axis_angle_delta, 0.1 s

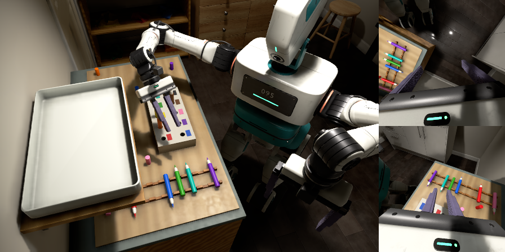R 413 -219 185, 20 67 -71, 94 -34 -5, 31. L 492 246 281, 0 0 -100, 0 100 0, 128. Base. Camera 865 202 929, -51 -39 -77, -61 79 0

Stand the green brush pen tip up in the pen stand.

right position: 3.4 2.2 -2.8; rotation: -0.19 -0.07 -0.98 5.1
left position: 0.0 0.0 0.0; rotation: -0.88 0.47 -0.05 0.1
